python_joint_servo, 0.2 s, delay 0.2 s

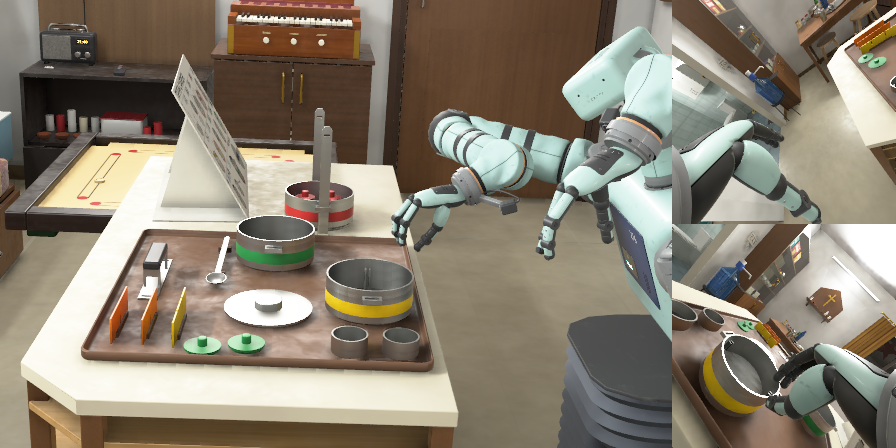R joints 111 49 -66 130 79 -115 127, 531 0 103, 39 9 -92, 89 21 40, 18, tips 12 24 104, 20 54 105, 6 55 105. L joints 87 137 -28 116 144 -110 84, 387 431 267, 0 0 -100, -87 -50 0, 81, tips 13 10 103, 18 -89 104, 3 -90 105. Torso joints 83. Base. Camera 700 1485 640, -3 -95 -33, -100 1 5
right.servo_j([1.939, 0.856, -1.156, 2.264, 1.383, -2.007, 2.223])
right.gripper.move(0.018)
right.move_thumb(0.012, 0.024, 0.104)
right.move_index(0.020, 0.054, 0.105)
right.move_middle(0.006, 0.055, 0.105)
left.servo_j([1.524, 2.394, -0.496, 2.032, 2.519, -1.914, 1.468])
left.gripper.move(0.081)
left.move_thumb(0.013, 0.010, 0.103)
left.move_index(0.018, -0.089, 0.104)
left.move_middle(0.003, -0.090, 0.105)
torso.move(0.083)
base.move(0.000, 0.000, 0.000)

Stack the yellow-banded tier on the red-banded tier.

right.servo_j([1.942, 0.758, -1.184, 2.207, 1.324, -2.014, 2.235])
right.move_middle(0.006, 0.054, 0.105)
left.servo_j([1.524, 2.395, -0.494, 2.032, 2.520, -1.914, 1.469])
